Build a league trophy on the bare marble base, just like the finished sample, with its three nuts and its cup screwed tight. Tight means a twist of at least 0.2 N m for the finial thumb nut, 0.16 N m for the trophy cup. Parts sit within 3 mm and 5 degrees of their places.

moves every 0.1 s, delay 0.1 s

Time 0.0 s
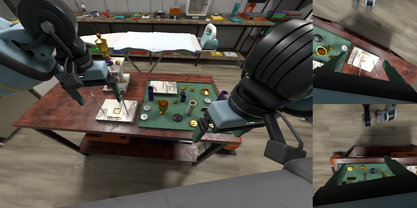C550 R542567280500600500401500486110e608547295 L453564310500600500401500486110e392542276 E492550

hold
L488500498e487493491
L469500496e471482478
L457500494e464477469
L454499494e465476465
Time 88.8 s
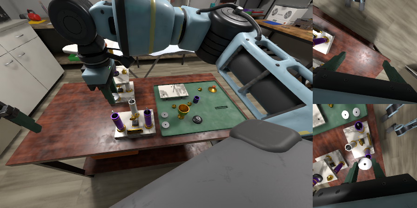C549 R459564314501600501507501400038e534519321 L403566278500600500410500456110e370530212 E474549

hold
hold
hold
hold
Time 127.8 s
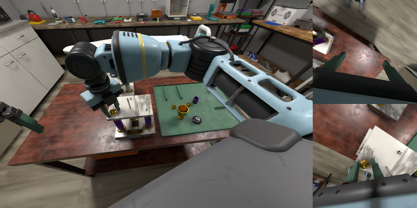C550 R457584313500600500547500588034e533532323 L403567278500600500410500456110e370531211 E474549

R500500500500452500485
R500500500500491500500e500498500
R500500500500533500500
R500500500500552500500
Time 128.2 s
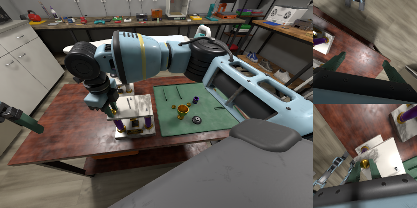C550 R457583312500600500533500594026e533532323 L403567278500600500410500456110e370531211 E474549

R500500500500555500500e501497500
R500500501500555500492
R500500501500556500500
R500500501500556500500e501497500
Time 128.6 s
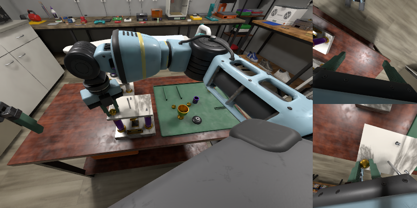C550 R457583312500600500592500538026e533532323 L403567278500600500410500456110e370531211 E474549

R500500501500555500500
R501500501500555500500e501496500
R501500501500555500500
R501500501500555500500e501496500
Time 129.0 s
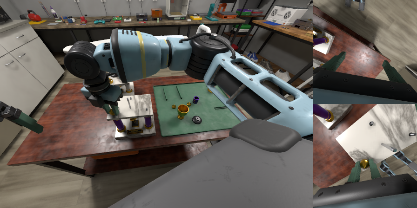C550 R457583312500600499591500458026e533530322 L403567278500600500410500456110e370531211 E474549

R501500501500556500500
R501500501500555500500e501495500
R501500501500555499500
R501500501500555499500
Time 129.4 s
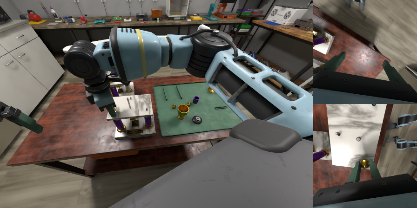C550 R457582312500600499529499404025e533527322 L403566278500600500410500456110e370530211 E474549

R501500501500555500500e500493499
R501500500500556500500
R501500500500555500500
R501500500500555500500e500496500
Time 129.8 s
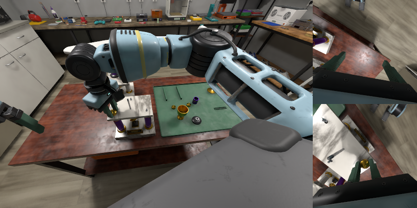C549 R456584313500600500448500414025e533528322 L403568278500600500410500456110e370531211 E474549

R501500500500555500500
R501500500500555500500
R501500500500556500500e501494499
R501500500500555500500
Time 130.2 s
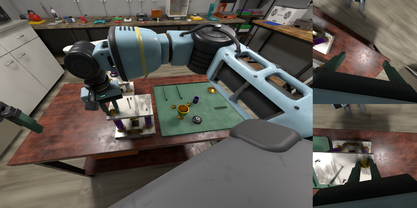C550 R457584312500600500402500481025e533525322 L403567278500600500410500456110e370531211 E474549

R501500500500555500500
R501500500500555500500e499491498
R501500500500555500500
R500500500500556500500
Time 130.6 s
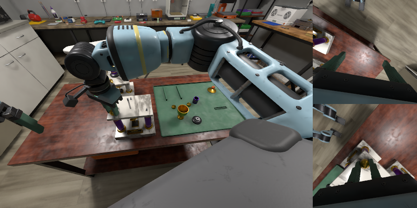C550 R457584313500600500420500560025e533522321 L403567278500600500410500456110e370531211 E474549

R500500500500552500500e501492498
R500500500500532500500
hold
hold
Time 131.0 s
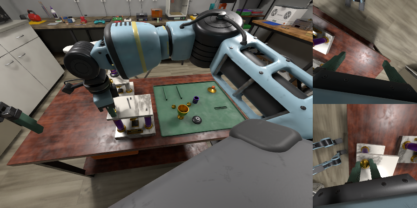C550 R457583312500600499458501591025e532520320 L403567278500600500410500456110e370531211 E474549

R500500500500500500500
R500500500500496500515
R500500500500477500509
R500500500500456500500
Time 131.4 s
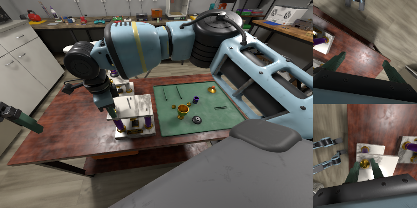C550 R457583312500600499446501584038e532520321 L403567278500600500410500456110e370531211 E474549

R500500500500446500500e502507502
R500500500500445500500
R500500500500445500500e499505501
R500500500500445500500
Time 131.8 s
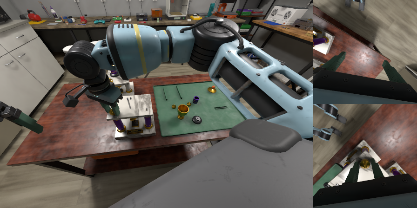C550 R457583312500600499401500517034e533523321 L403567278500600500410500456110e370531211 E474549

R500500500500445500500
R500501500500445500500e500505501
R500501500500446500500
R500500500500445500500
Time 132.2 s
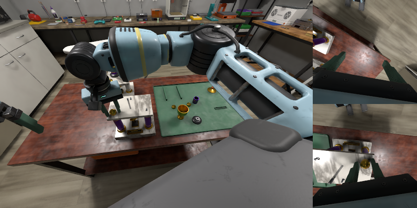C550 R457584312500600499421500439034e533526322 L403567278500600500410500456110e370531211 E474549

R500500500500445500500e498502500
R500500501500445500500
R500500500500445500500
R501500500500445500500
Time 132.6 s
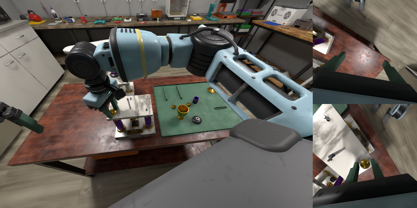C550 R457584313500600499493499400034e533528322 L403567278500600500410500456110e370531211 E474549

R500500500500445500500e499502500
R500500500501445500500
R500500500501445500500
R500500500500445500500e499502500
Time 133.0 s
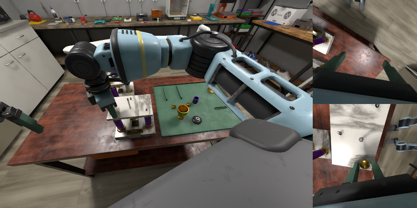C550 R457584313500600500569500428034e533530322 L403567278500600500410500456110e370531211 E474549

R500500500500445500500
R500500500500445500500
R500500500500445500500e499502500
R500500500500445500500
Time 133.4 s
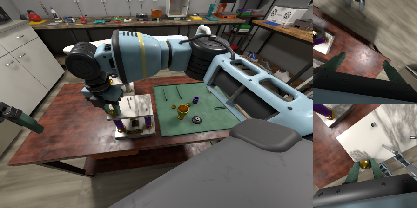C550 R457584313500600499600500503034e533531322 L403567278500600500410500456110e370531211 E474549

R500500500500445500500
R500500500500445500500e499502500
R500500500500445500500
R500500500500445500500
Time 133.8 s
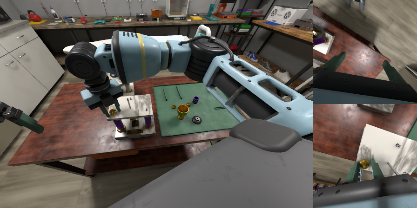C550 R457584313500600499565500576034e533532323 L403567278500600500410500456110e370531211 E474549

R500501500500445500500e499502500
R500500500500453500485
R500499500500491500500
R500500500500532500500e501497500
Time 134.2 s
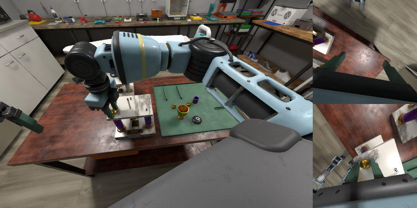C550 R457584312500600499516500599026e532533323 L403567278500600500410500456110e370531211 E474549

R500500500500552500500
R500500501500555500500
R500500501500555500492e501496500
R500500501500555500500
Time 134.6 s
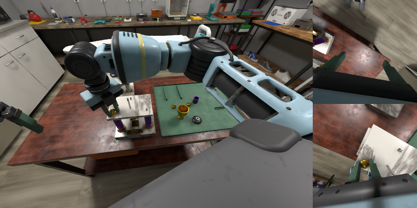C550 R457583312500600499582500557026e533532322 L403567278500600500410500456110e370531211 E474549

R500500501500556500500
R500500501501556500500e501497500
R501500501501555500500
R501500501500555500500e501496500
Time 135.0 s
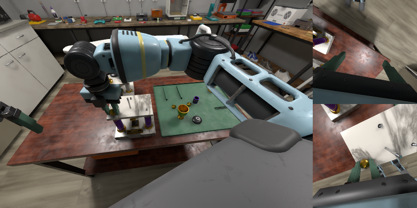C550 R457583312500600500597500477026e533530322 L403566278500600500410500456110e370531211 E474549

R501500501500555500500
R501500501500555500500e499494499
R501500501500556499500
R501500501500555499500
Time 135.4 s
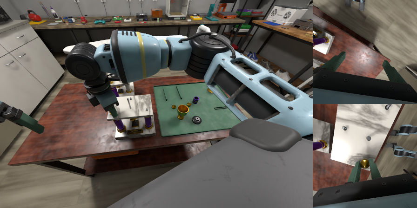C549 R456585313500600499548500412026e533530322 L403568278500600500410500456110e370531211 E474549

R502500501500555500500e500495500
R502500501500555500500
R502500500500555499500
R502500500500555499500e499494499
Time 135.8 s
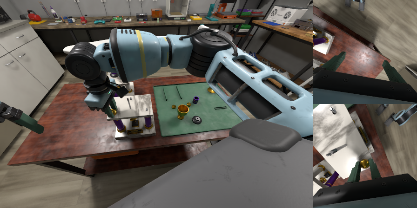C550 R456584313500600500467500405026e533528322 L403567278500600500410500456110e370531211 E474549

R502500500500556500500
R502500500500556500500
R501500500499555500500e500496500
R501500500499555500500
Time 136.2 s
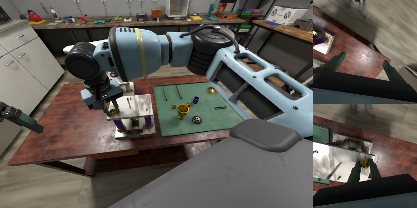C550 R457584313500600500408500461026e533526322 L403567278500600500410500456110e370531211 E474549

R501500500500555500500e501494499
R501500500500555500500
R501500500500555500500e499491498
R501500500500555500500
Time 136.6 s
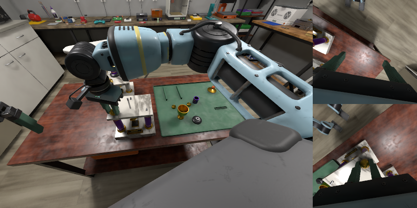C550 R457584312500600499410500543026e533523321 L403567278500600500410500456110e370531211 E474549

R500500500500555500500
R500500500500551500500
R500500500500532500500
hold
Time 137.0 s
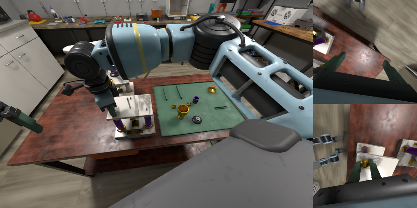C550 R457583312500600500457500590026e533521321 L403567278500600500410500456110e370531211 E474549

hold
hold
R500500500500477500514e500499500
R500500500500454500509
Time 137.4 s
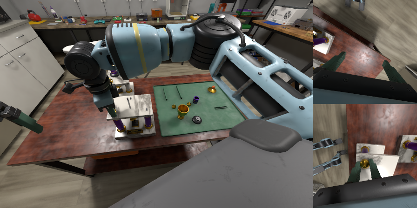C550 R457584312500600500446500584026e533521321 L403567278500600500410500456110e370531211 E474549

R500500500500445500500
R500500500500445500500e500505501
R500500500500445500500
R500500500500444500500
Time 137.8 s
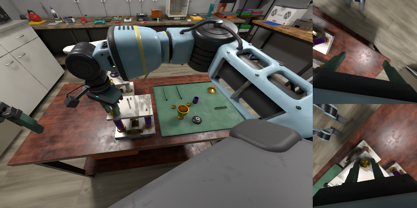C550 R457584312500600500402500517035e533524322 L403567278500600500410500456110e370531211 E474549

R500500500500445500500e499505501
R500500500500445500500
R500500500500445499500
R500500500500445499500e498505500
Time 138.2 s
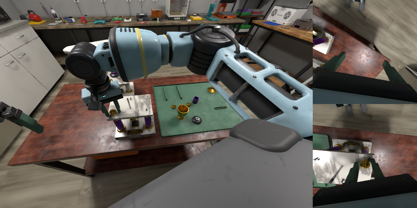C550 R457584313500600499421500438035e533527322 L403567278500600500410500456110e370531211 E474549

R500500500500445500500
R500501500500445500500e502503501
R500500500500445500500
R500499500500445500500e500502500
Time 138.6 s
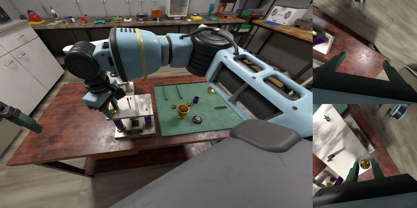C550 R457583312500600499493499400035e533527322 L403566277500600500410500456110e370530211 E474549

R500499500500445500500
R500501500500444500500
R500502500500445500500e501505501
R500500500500445500500
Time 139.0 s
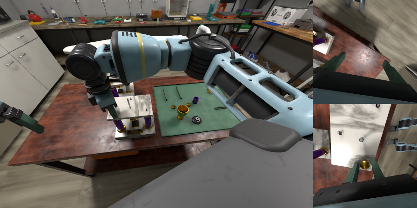C550 R457584312500600499569499428035e533530322 L403567278500600500410500456110e370531211 E474549

R500500500500445500500e500501500
R500499500500445500500
R500500500500445500500
R500501500500445500500e499502500
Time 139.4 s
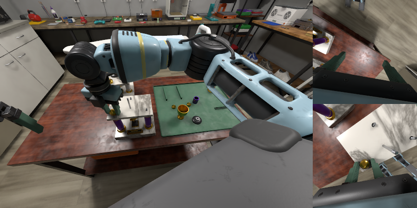C550 R457584312500600499600500503035e533532322 L403567278500600500410500456110e370531211 E474549

R500500500500445500500
R500500500500444500500
R500500500500444500500e499502500
R500500500500445500500
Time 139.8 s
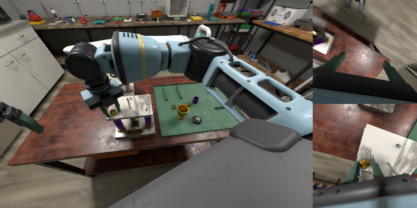C550 R457584313501600500564500577035e532532322 L403567278500600500410500456110e370531211 E474549

R500500500500445500500
R500500500500453500484e500500500
R500500500500492500500
R500500500500533500500
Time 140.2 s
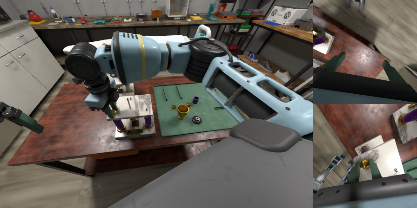C550 R457584312500600500516500599026e532533323 L403567278500600500410500456110e370531211 E474549

R500500500500552500500e501498500
R500500500500555500500
R500500500500555500492e501497500
R500500501500555500500
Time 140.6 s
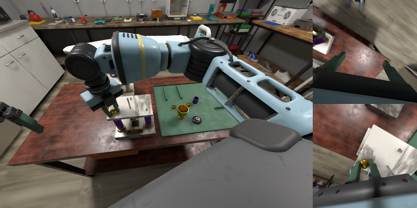C550 R457584312500600499582500557025e532532322 L403567278500600500410500456110e370531211 E474549

R500500501500555500500e501496500
R500500501500555500500
R501500501500555500500
R501500501500555500500e500497500
